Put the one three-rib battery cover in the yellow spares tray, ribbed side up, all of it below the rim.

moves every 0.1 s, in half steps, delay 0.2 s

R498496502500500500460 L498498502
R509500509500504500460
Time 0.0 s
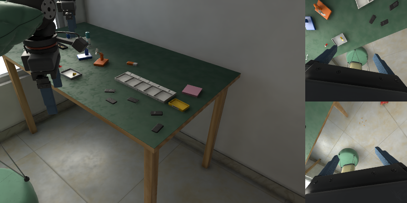C535 R441585372500600500522500402110e386550260 L417585499500600500522500402110e347548601

R527506520500510500460
R551514536500516500473
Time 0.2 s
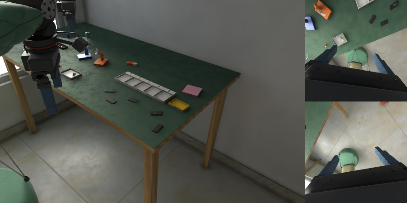C535 R442585372500600500521500402089e386550261 L417585499500600500522500402110e347548601

R573522552500522500500
R586528560500524500500e574484570
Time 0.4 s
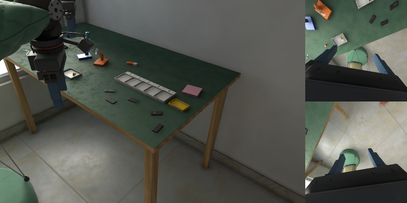C535 R447587376500600500516500401062e390550264 L417585499500600500522500402110e347549601

R588532562500524498500
R588532560500524498500
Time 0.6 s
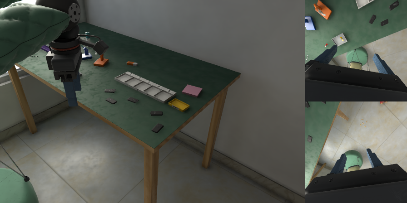C535 R456590382499600500507500400062e397548271 L418586499500600500522500402110e347549601

R586536560500524498500
R584540557500524498500e567504577
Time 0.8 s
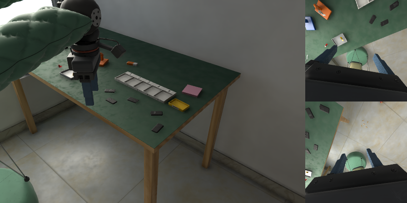C535 R465594388499600500499500400062e404548277 L418586499500600500522500402110e347548601

R583544555500524498500e563506578
R583548555500526498500e563514580
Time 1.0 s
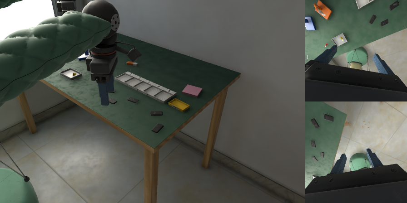C535 R474598394499600500490500400062e410548284 L418585499500600500522500402110e347548601

R579552555500524498500e559520580
R577558552500524498500e555520579
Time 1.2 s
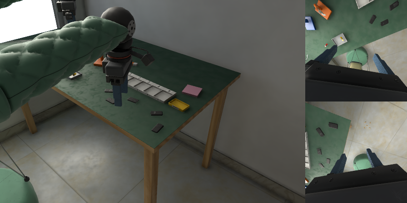C535 R485605401499600500479500402062e416549292 L418585499500600500522500402110e347549601

R574564548500524498500
R570568545500524498500
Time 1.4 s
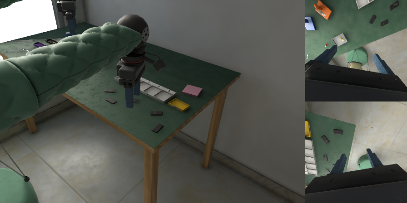C535 R493612406499600500471500404062e421550300 L418586499500600500522500402110e347548601

R566576545500524498500
R557584539500524498500
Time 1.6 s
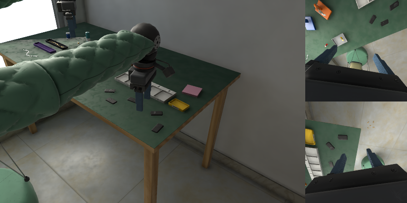C535 R500619411499600500463500407062e426553306 L417585499500600500522500402110e347548601

R548590532501524496500
R537590522501522496500
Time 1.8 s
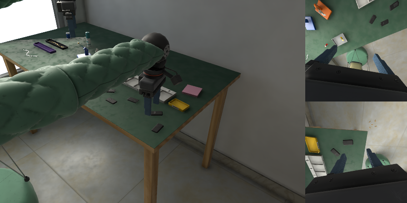C535 R506628415499600500455499411062e429557313 L418586499500600500522500402110e347548601

R524584514500518498500e522546544
R511564506500512498500e515532533
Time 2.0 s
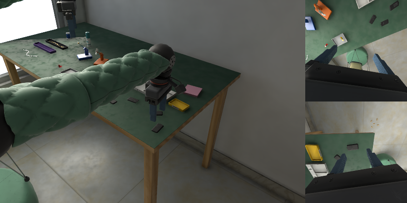C535 R509636417499600500450500414062e432562318 L418586499500600500522500402110e347548601

R503544505
R500526500
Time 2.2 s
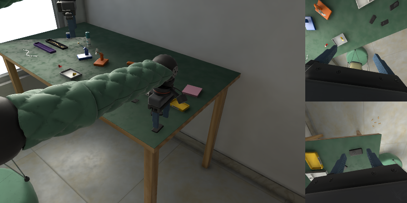C535 R511645418500600500445500416062e433564320 L417586499500600500522500402110e347548602

hold
hold
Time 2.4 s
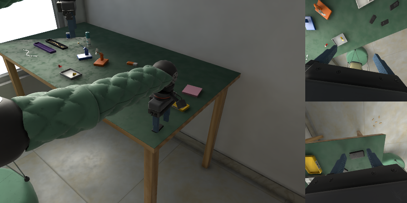C535 R511647418500600500445500416062e433566320 L417585499500600500522500402110e347548601

R498496500
hold
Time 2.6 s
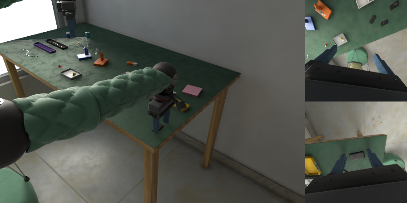C535 R511647418500600500445500416062e433566320 L417585499500600500522500402110e347548602

hold
hold
R498494498
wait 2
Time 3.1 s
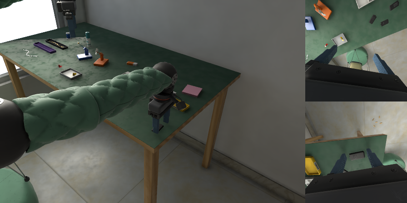C535 R511647418500600500445500416062e433566320 L417585499500600500522500402110e347548601

hold
R496506499
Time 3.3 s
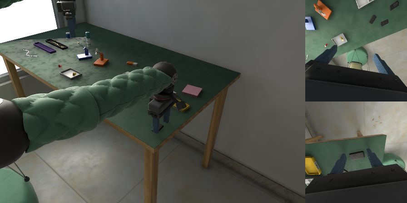C535 R511647418500600500445500416062e433566320 L417585499500600500522500402110e347548601

R496514499
R498516500
R500510500
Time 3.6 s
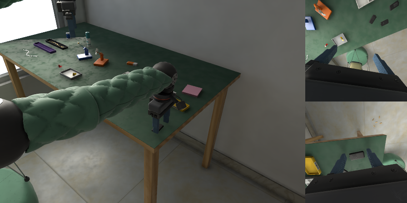C535 R511648418500600500445500416062e433567320 L417585499500600500522500402110e347548601

R498506498
R496502497
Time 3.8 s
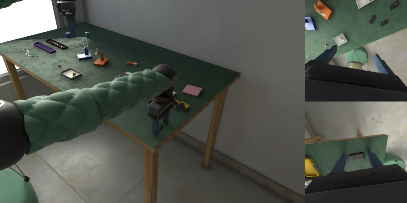C535 R511650418500600500445500416062e433568320 L417585499500600500522500402110e347548601

hold
R498498500
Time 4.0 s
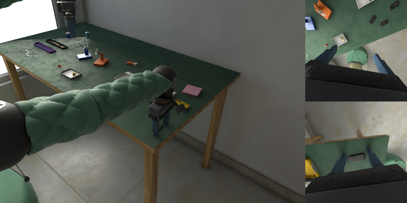C535 R511650418500600500445500416062e433568320 L417585499500600500522500402110e347548601

R500498500500500500483
hold
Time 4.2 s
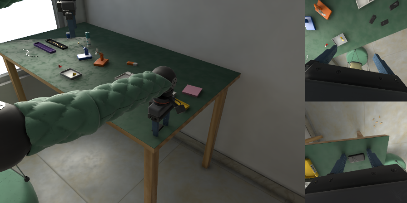C535 R511651418500600500445500416062e433568320 L417585499500600500522500402110e347548601

hold
hold
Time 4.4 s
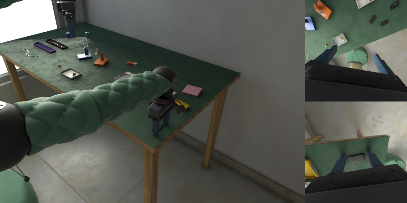C535 R511651418500600500445500416050e433568320 L417585499500600500522500402110e347548601

hold
hold
